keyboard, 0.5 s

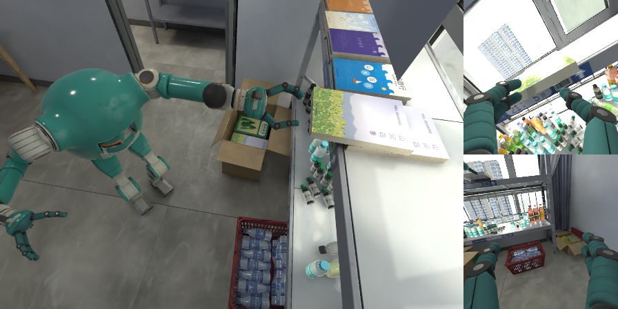R -616 824 221, 94 7 -34, -35 8 -93, 126, tips 0 -75 146, 12 74 147, -12 74 147. L 190 467 476, 99 4 -16, -15 58 -80, 60, tips 0 39 146, 12 -38 147, -12 -38 146. Base. Camera 1592, 2 83 56, 100 -2 0

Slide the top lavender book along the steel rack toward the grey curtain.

L> d14 r1 s3 k23 q1 j4
